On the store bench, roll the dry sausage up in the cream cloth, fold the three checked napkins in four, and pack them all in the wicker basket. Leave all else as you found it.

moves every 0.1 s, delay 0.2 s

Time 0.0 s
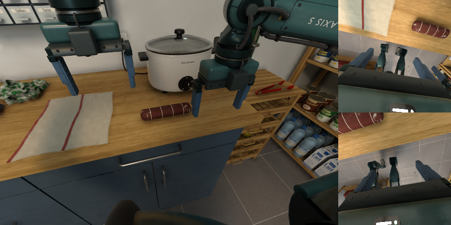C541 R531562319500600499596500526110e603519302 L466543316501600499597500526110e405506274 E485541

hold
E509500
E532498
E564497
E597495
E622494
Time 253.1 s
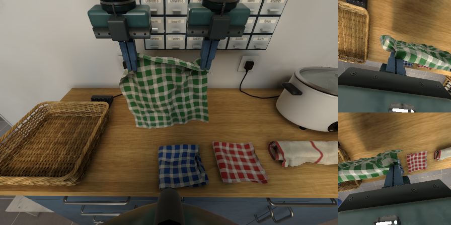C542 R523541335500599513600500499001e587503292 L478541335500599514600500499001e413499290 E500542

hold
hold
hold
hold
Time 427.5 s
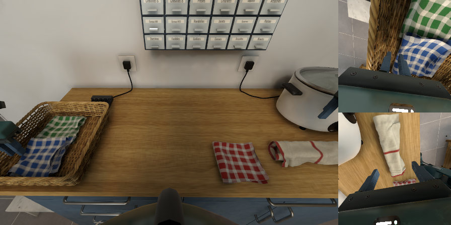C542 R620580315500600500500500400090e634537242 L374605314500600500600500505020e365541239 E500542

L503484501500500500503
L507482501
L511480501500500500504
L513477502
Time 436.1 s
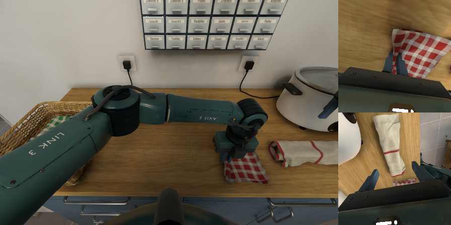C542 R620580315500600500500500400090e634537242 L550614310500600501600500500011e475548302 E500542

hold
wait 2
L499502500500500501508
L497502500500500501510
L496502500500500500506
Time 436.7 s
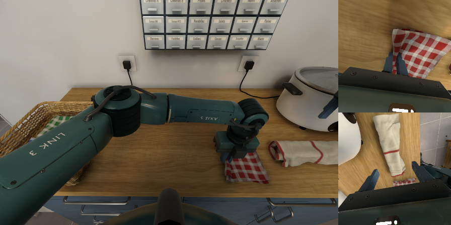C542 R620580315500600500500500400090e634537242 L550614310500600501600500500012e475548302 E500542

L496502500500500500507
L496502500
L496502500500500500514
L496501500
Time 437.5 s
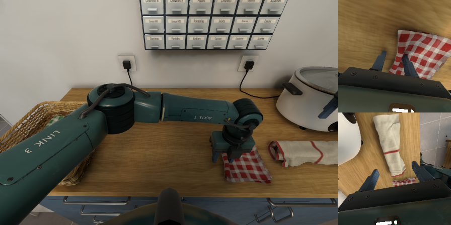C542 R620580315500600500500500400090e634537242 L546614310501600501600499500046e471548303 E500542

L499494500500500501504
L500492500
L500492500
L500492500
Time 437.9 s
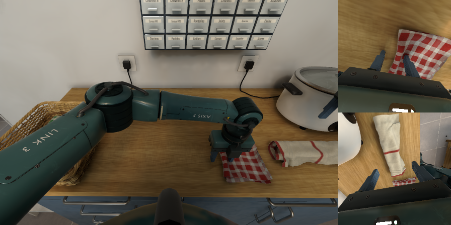C542 R619580315500600500500500400090e634537242 L546613310500600501600500500050e471547303 E500542

L500493500
L500496500
L500499500500500500503
hold
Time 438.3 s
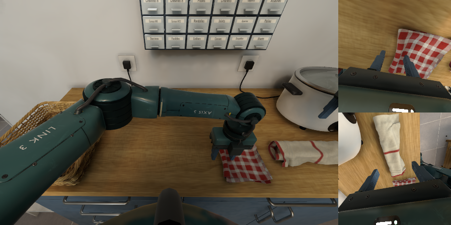C542 R620580315500600500500500400090e634537242 L546609310500600501600500500050e470546304 E500542

hold
hold
hold
hold
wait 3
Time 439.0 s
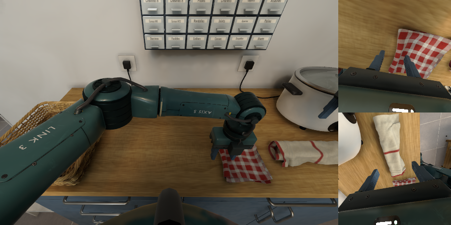C542 R619580315500600500500500400090e634537242 L546609310500600501600500500053e470545304 E500542

L504499500500498499500
L508499500500495498500
L509499500500494498500
L508500500500495499500
L505504500500497499500
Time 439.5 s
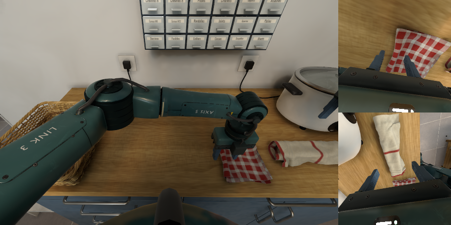C542 R620580315500600500500500400090e634537242 L548609310502600500600498505053e471546303 E500542

L502507500
L500508501
L500508500
L500507500
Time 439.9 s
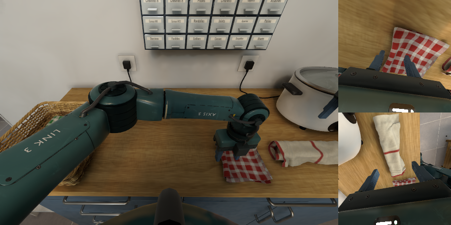C542 R620580315500600500500500400090e634537242 L550611310503600500600497508053e473547303 E500542

L500505500
L500504500
L500504500
hold
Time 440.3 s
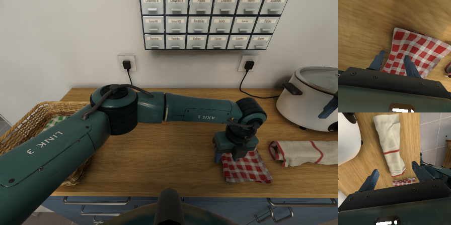C542 R620580315500600500500500400090e634537242 L550614310503600501600497508053e473548302 E500542

hold
hold
L501501500500500500494
L503501500500500500489
L503501500
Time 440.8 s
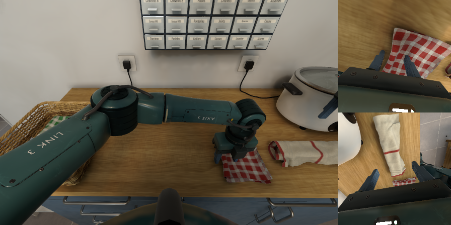C542 R620580315500600500500500400090e634537242 L550614310503600501600497508052e473549302 E500542

L503501500500500499494
L503501500
L502501500500500499495
L503501500
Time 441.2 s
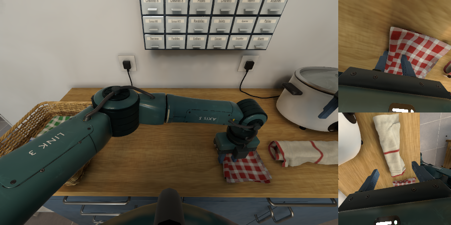C542 R620580315500600500500500400090e634537242 L551614310504600501600496508036e474549302 E500542

L503501501500500499494
L503501500
L503501500500500499495
L503501501
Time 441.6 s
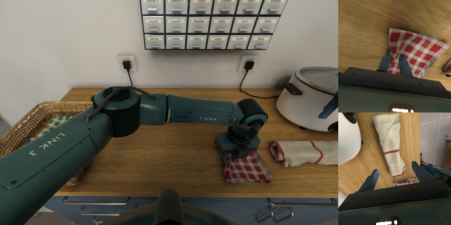C542 R620580315500600500500500400090e634537242 L552614310505600501600495508026e474549302 E500542

L503501501500500499495
L503501500
L503501500500500499494
L503501500
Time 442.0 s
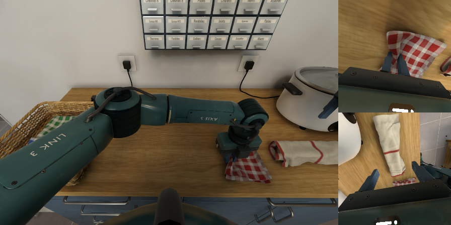C542 R620580315500600500500500400090e634537242 L554614310507600501599493508016e475549302 E500542

L503501501501499499497
L503501500
L503501500500500499495
L504501501
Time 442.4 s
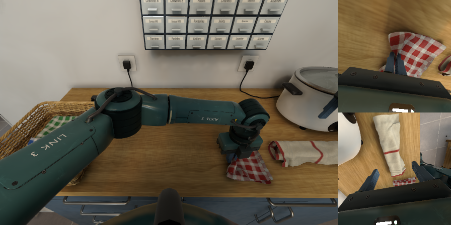C542 R620580315500600500500500400090e634537242 L555614310508600501599492509006e475549301 E500542

L503501501500500499500
L502501500
hold
hold
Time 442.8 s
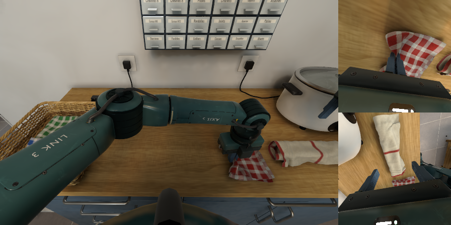C542 R620580315500600500500500400090e634537242 L556614311509600501599491508003e476549301 E500542

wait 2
L499496500
L498490500
L498487500
L498487500
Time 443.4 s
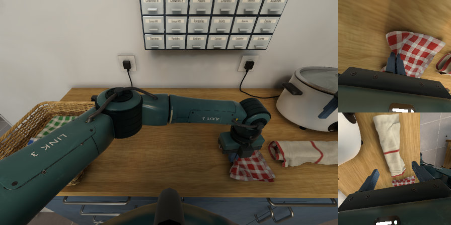C542 R619580315500600500500500400090e634537242 L556613311509600501599491508003e476549301 E500542

L498487500
L498487500
L497487500
L498488500
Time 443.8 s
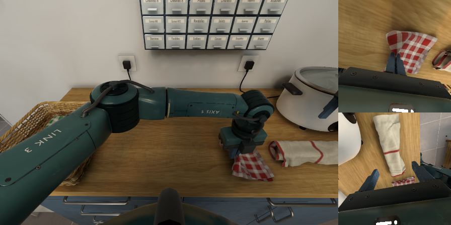C542 R620580315500600500500500400090e634537242 L555607310509600501599491508003e474546302 E500542

L499493500
hold
hold
L500500500
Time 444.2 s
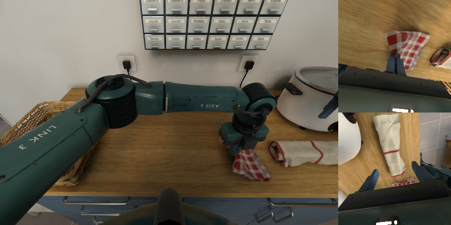C542 R620580315500600500500500400090e634537242 L554603311509600501599491508003e473544303 E500542

L499499500
L495493500
L490486501500500501500
L487483501
L487484501500500501500
L487484502500500502500
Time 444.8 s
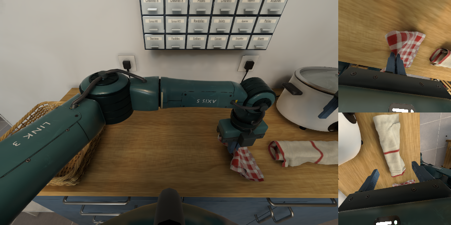C542 R620580315500600500500500400090e634537242 L551599311509600501599491508003e471542304 E500542

L487483501
L485482502499500501500
L483482503499500501500
L482482504500500502500
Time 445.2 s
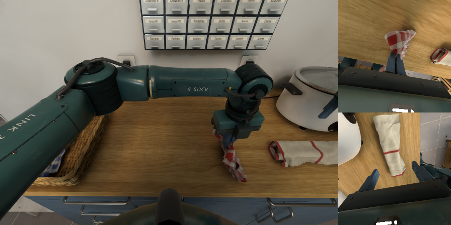C542 R619580315500600500500500400090e634537242 L544591312507600501599493508003e464536306 E500542

L482482504
L482482503500500501500
L481481504499500501500
L480482504499500502500
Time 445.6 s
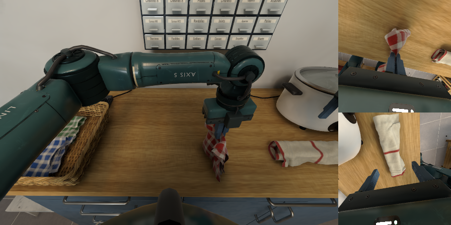C542 R619580315500600500500500400090e634537242 L536583313505600501600495508003e458532307 E500542

L479484505
L477485505500500501500
L474486506500500501500
L472488506
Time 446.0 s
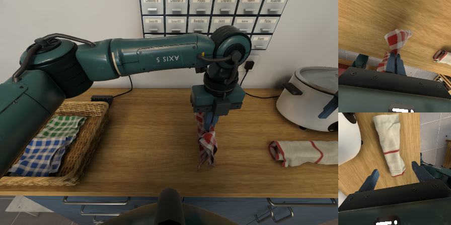C542 R619580315500600500500500400090e634537242 L528576315504600501600496508003e452529308 E500542

L471489506500500501500
L471489506500500502500
L471488506
L471489506499500501500
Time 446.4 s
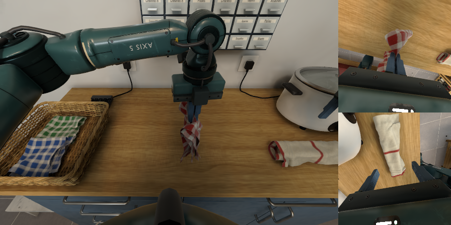C542 R620580315500600500500500400090e634537242 L516571318502600501600498508003e441527308 E500542

L470489507
L471489507500500501500
L471490506500500502500
L471493505e477489492
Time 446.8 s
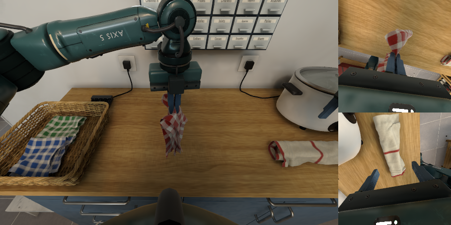C542 R620580315500600500500500400090e634537242 L503566321501600500600499508003e430525306 E500542

L470495505e475487490
L470495504
L471496504
L471497504
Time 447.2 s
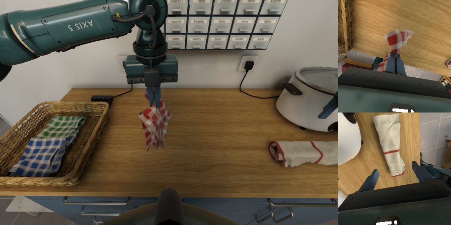C542 R619580315500600500500500400090e634537242 L490563324500600501600500508003e419522303 E500542

L471497504
L471497504
L471496504
L471496504
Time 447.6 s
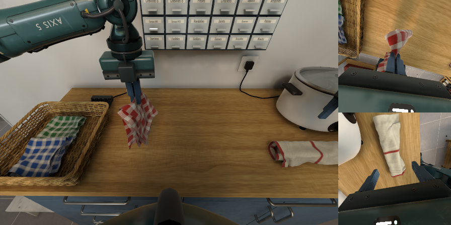C542 R620580315500600500500500400090e634537242 L477561326500600501600500508003e409523299 E500542

L473497504
L483498503
hold
L500500500
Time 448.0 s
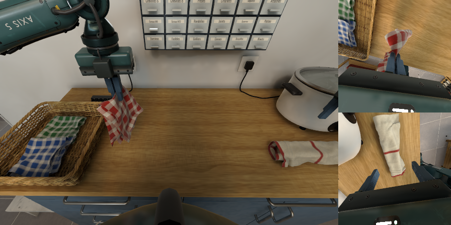C542 R620580315500600500500500400090e634537242 L465560328500600501600500508003e400524294 E500542

hold
hold
hold
hold
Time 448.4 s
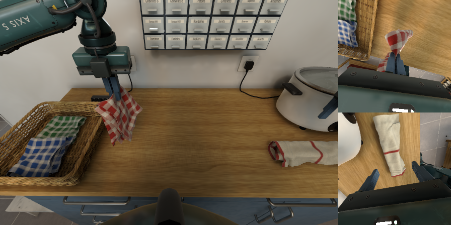C542 R620580315500600500500500400090e634537242 L464560328500600501600500508003e399524294 E500542

hold
hold
hold
hold
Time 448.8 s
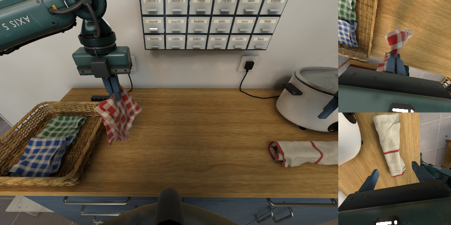C542 R620580315500600500500500400090e634537242 L464560328500600501600500508003e399524294 E500542

hold
hold
hold
hold
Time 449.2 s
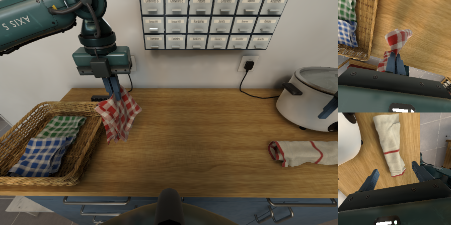C542 R619580315500600500500500400090e634537242 L464560328500600501600500508003e399524294 E500542

hold
hold
hold
hold
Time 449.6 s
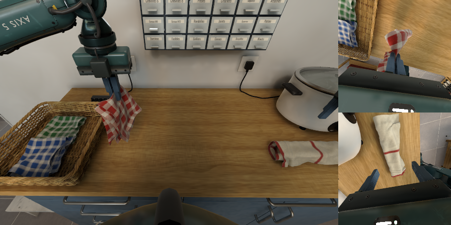C542 R619580315500600500500500400090e634537242 L464560328500600501600500508003e399524294 E500542

hold
hold
hold
hold
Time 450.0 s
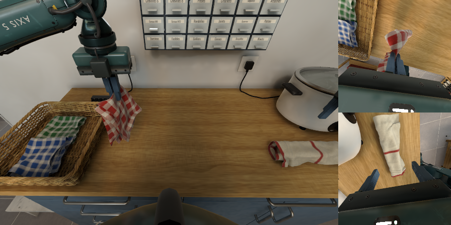C542 R619580315500600500500500400090e634537242 L464560328500600501600500508003e399524294 E500542

hold
hold
hold
L489499504500494500500
